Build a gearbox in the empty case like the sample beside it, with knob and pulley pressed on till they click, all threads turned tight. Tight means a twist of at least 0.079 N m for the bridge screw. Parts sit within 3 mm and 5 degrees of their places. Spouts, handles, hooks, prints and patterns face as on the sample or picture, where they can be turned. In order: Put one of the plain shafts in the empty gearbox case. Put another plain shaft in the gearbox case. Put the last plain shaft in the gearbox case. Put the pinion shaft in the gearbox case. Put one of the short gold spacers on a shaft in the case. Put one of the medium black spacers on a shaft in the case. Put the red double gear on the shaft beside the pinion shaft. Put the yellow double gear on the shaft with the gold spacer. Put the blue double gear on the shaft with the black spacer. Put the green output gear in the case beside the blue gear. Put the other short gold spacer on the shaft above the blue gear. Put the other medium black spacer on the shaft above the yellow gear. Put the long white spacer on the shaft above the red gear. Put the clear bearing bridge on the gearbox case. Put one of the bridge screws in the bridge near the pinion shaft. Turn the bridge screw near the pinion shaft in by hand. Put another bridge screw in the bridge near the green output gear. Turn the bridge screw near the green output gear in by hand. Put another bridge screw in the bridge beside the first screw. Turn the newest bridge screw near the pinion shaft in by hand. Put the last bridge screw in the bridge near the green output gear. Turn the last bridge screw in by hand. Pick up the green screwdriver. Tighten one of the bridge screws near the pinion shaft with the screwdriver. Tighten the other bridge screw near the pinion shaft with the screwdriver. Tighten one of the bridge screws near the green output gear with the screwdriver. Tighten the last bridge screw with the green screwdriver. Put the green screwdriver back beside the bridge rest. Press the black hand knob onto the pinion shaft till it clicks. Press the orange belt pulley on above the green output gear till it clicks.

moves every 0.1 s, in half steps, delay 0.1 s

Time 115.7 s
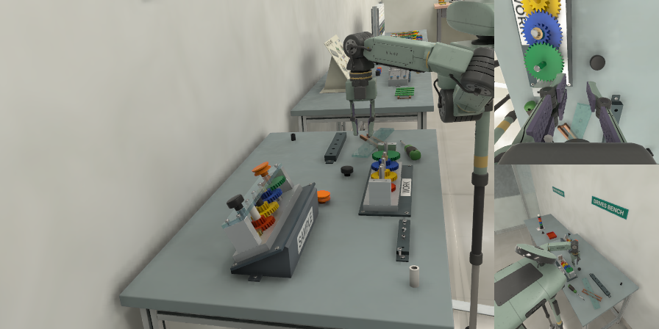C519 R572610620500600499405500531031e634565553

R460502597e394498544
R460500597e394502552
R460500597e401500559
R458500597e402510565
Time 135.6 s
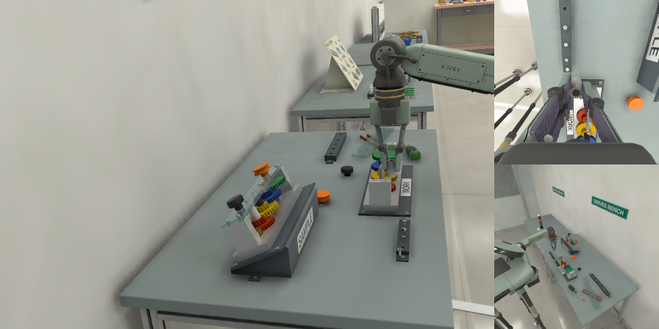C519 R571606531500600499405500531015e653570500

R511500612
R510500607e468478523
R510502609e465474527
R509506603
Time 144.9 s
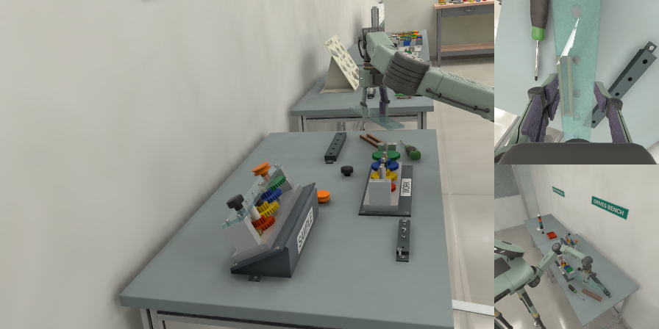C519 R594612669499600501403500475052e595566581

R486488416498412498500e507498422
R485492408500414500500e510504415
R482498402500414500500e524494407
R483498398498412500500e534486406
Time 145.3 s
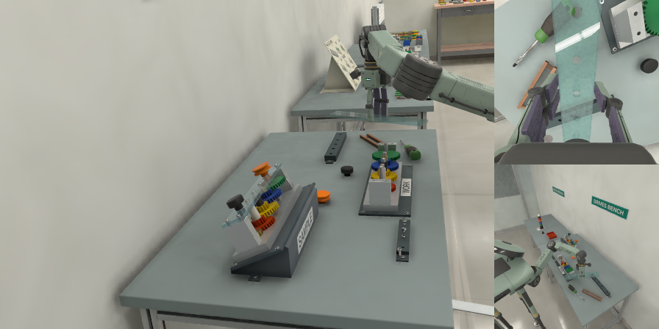C519 R591609650499600501439501421052e597566564

R485498398498412500500e528508409
R483500398498412500500e534508410
R481502395500412498500
R484500394500412498500
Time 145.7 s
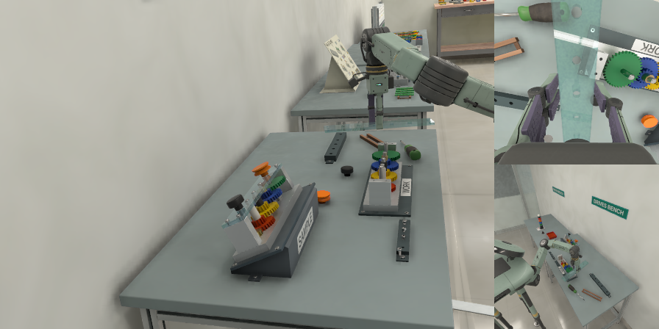C519 R587609628499600500501500400052e604566543

R483498396498414500500e552506422
R483498396498412500500e549516427
R483500398500412500500e560504433
R483498398500414500500
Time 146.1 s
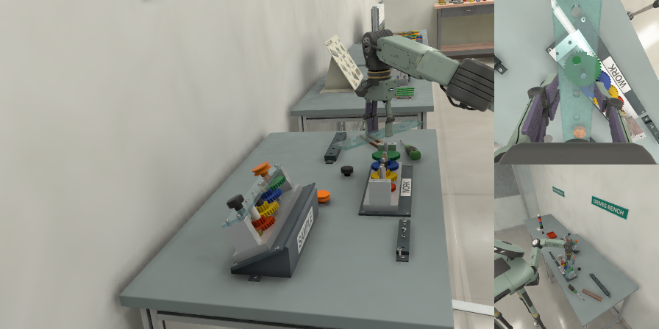C519 R584609605500600501562501422052e616566525

R486500404498420498500
R486504416498428498500
R489516445498456500500
R496524477
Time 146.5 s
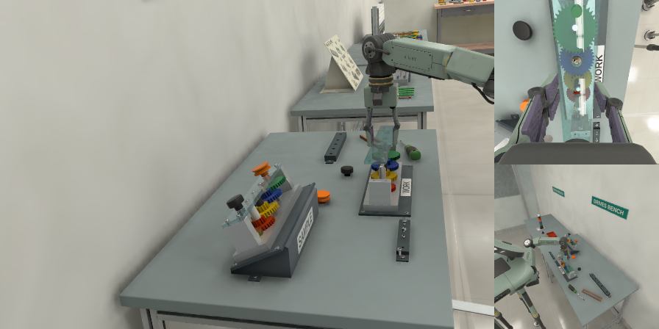C519 R580610586501600500595500468052e631563514

R499520494
R500506498500500500500
hold
R500498502
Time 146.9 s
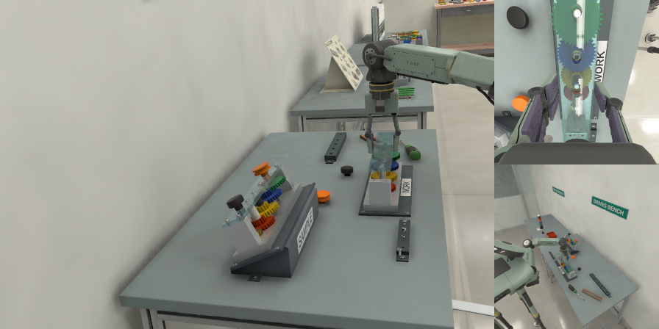C519 R580614584500600500595500470052e633564512

R500500502
R500504500
R500508500
R500510500
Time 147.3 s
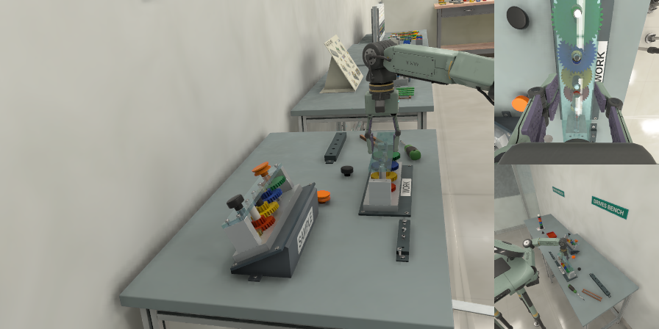C519 R580614584500600500595500470052e633564512

R500510502
R500510500
R500508500
R500508500
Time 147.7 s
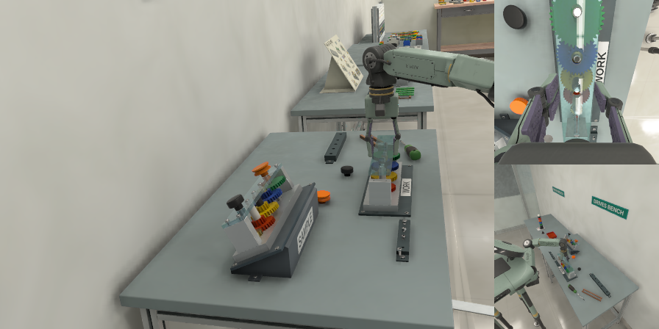C519 R580617584500600500595500470052e633565512

R500510500
R500510500
R502508500
R502508500
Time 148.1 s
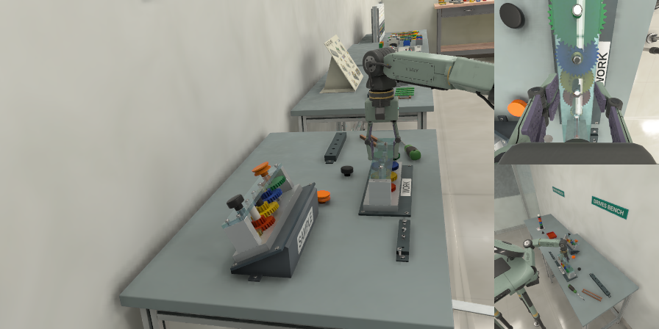C519 R580619584500600500595500470052e633566511

R500508500
hold
R500502500
hold
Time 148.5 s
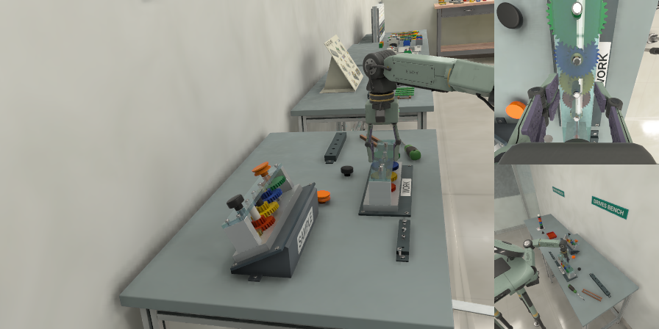C519 R580620584500600501595500470052e633567511

hold
R500500500500502500511
hold
hold
hold
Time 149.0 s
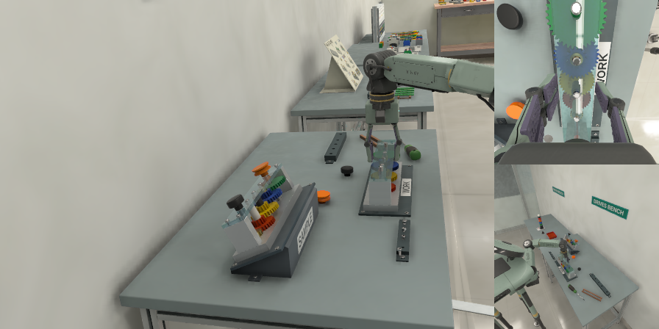C519 R580620584500600501595500469060e633567511

hold
hold
R500484500500500500460
R499464496500496500460e504490503
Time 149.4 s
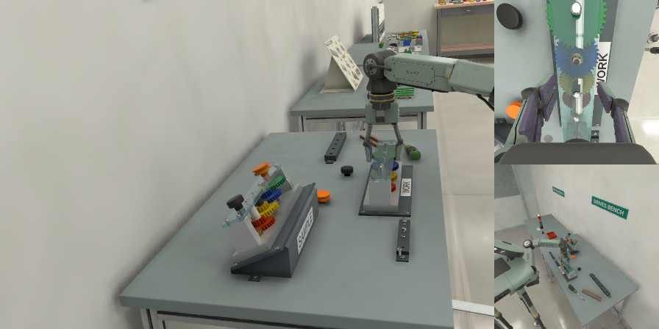C519 R580620584500600501595500469063e633567511

R498454473500484500460e519486497
R497456449498472500461e535484488
R493472424500462500500
R491492407500460500500
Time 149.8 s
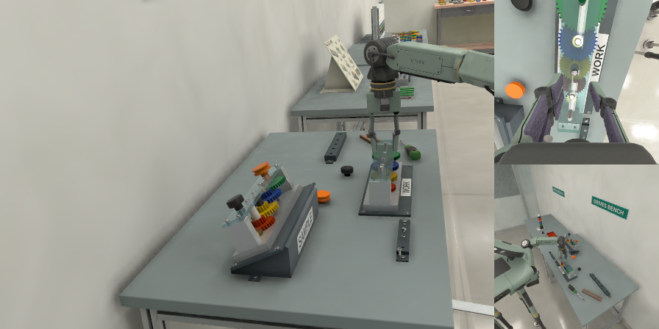C519 R580611577500600500599500483036e637564510

R491500397500460500500
R493502395498460500500
R493504397498458500500
R491510399498456500500
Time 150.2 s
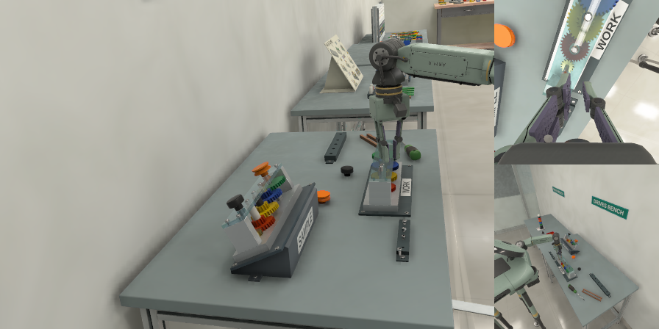C519 R578611555500600500599500514018e649564504

R490522401500454500500e538514482
R493536410500456500500
R495550422498472500500
R494558438498490502500
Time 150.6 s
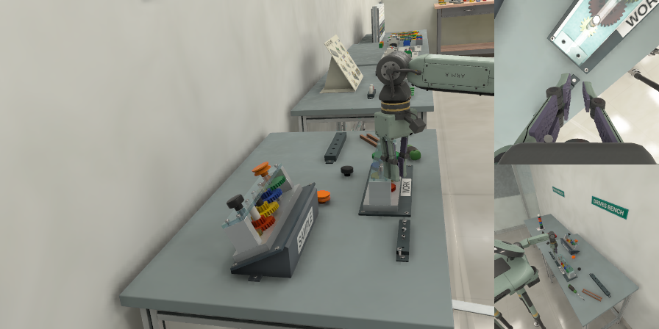C519 R576617534500600501589499545018e658567500

R496566453
R497568461
R498556473
R498538486
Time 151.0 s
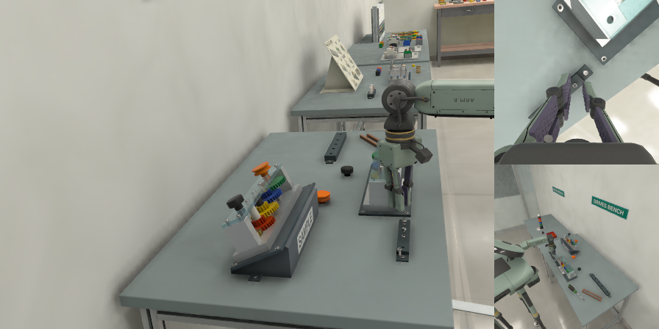C519 R575631524500600500589500546018e661574496

R499520494
hold
hold
hold
hold
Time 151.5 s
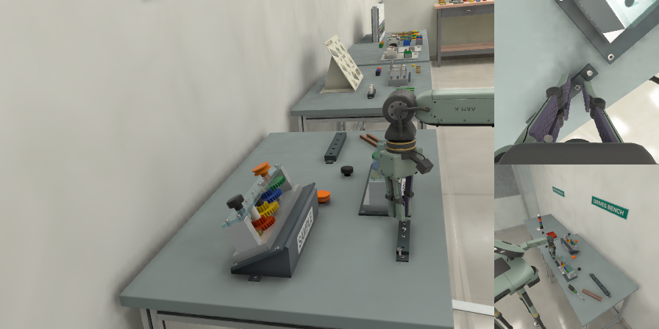C519 R575634523500600500589500546018e661576496

R502508500
R502516502
R502520500
R500518500
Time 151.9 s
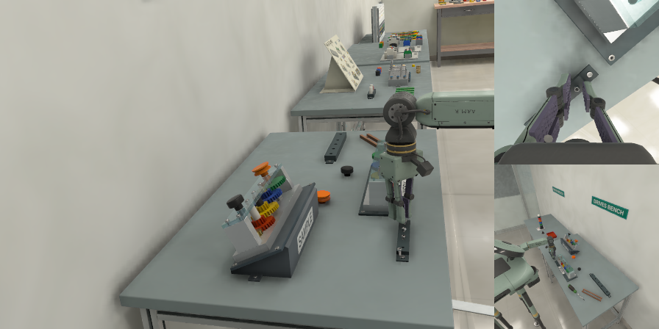C519 R575636523500600500589500546018e662577495

R500512500
hold
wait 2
R500500500500500500482
hold
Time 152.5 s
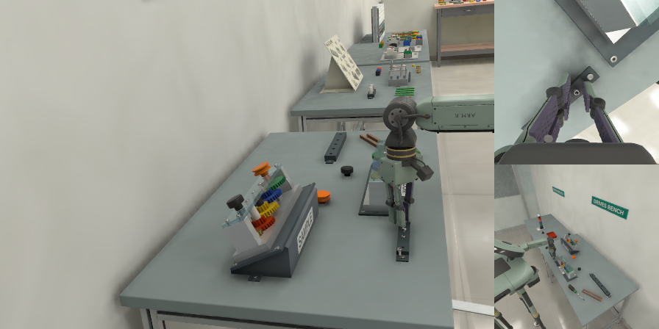C519 R575638523500600500589500546018e662578495

hold
hold
hold
hold
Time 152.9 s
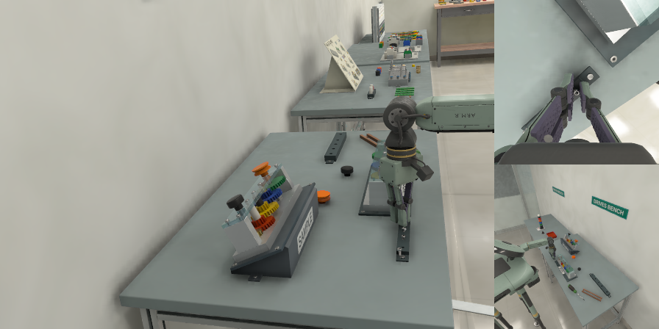C519 R575638523500600500589500546009e662578495

hold
hold
hold
hold
R500482500
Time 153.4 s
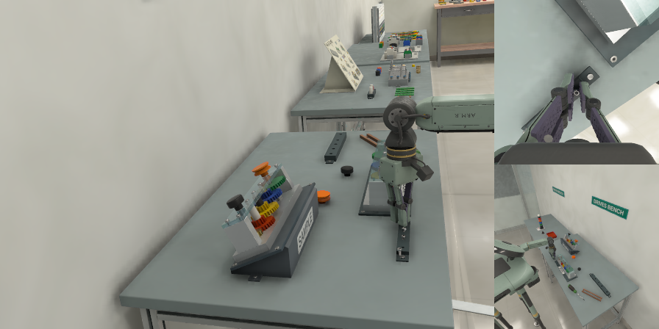C519 R575638523500600500589500546008e662578495

R500462502
R499442506e495480507
R496426510
R494420513500502498500
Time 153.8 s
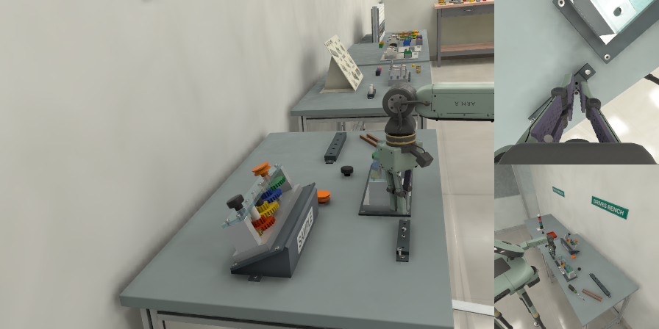C519 R575629524499600500589501546008e661575496

R491420519
R486426534500504500500
R481438550
R472460570500502500500
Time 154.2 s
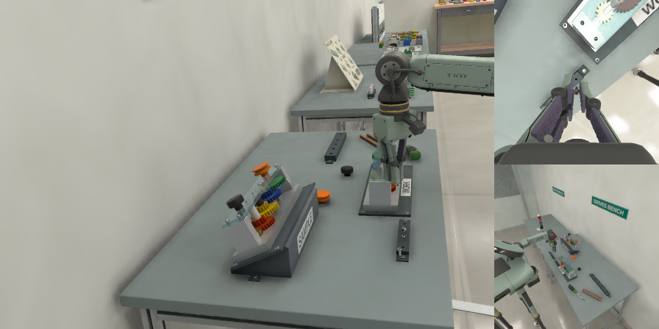C519 R573612530500600500590500544008e658567500

R465482585500502500500
R465504585500504500500
R472518570
R483528542
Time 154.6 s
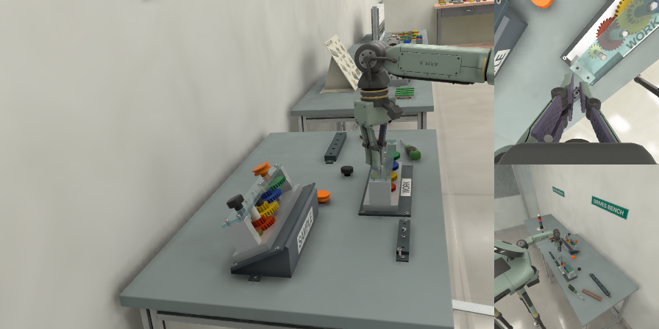C519 R566610547500600500591500542008e647562506

R493530515e489518496
R500520502
hold
hold
